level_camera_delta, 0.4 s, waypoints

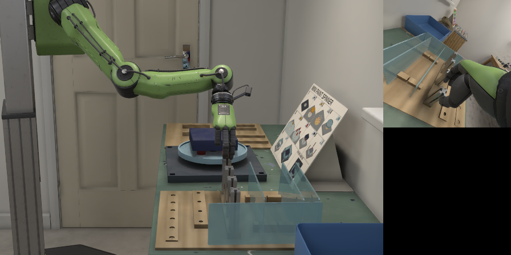R 108 473 1460, -1 100 -1, 0 -1 -100, 40, tips 15 19 124, 24 75 126, 6 74 125, -10 40 66. Base. Camera 627, 0 27 96, 100 -1 0

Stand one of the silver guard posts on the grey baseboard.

R499526500501497499499t501500500i499499500m500500500r500500500 B500500500
